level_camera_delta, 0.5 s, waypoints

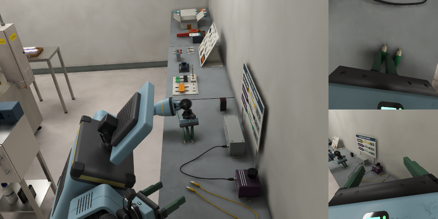R -47 731 597, 79 7 61, 60 -29 -75, 110. L 65 1148 1340, 8 84 -53, -99 0 -14, 13. Base. Camera 1163, -5 57 82, 100 9 0

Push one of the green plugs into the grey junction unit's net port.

R501500500 L509457497500474500487 B500500500
